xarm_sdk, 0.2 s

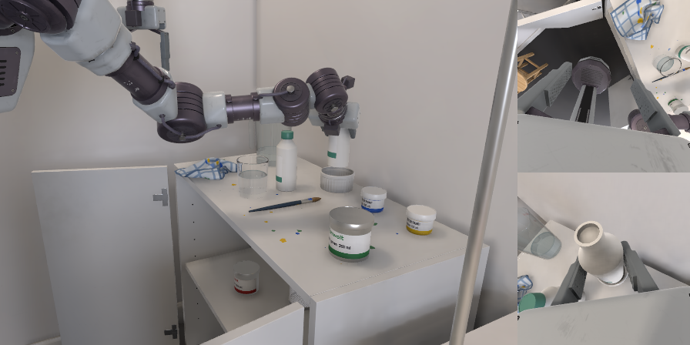R 675 -516 949, 83 -5 -56, -6 -100 0, 53. L 557 -32 1112, 0 0 -100, 0 -100 0, 104. Camera -360 -640 1176, 90 30 -31, 32 -95 0
right.set_servo_cartesian([674.8, -515.8, 949.3, 179.9, -56.0, -3.5])
right.set_gripper_position(434)
left.set_servo_cartesian([557.4, -31.9, 1111.8, -180.0, 0.0, 0.0])
left.set_gripper_position(850)

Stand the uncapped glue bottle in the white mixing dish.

right.set_servo_cartesian([685.9, -511.9, 948.3, 180.0, -56.0, -2.1])
right.set_gripper_position(357)
left.set_servo_cartesian([556.7, -32.2, 1111.9, -180.0, 0.0, 0.0])
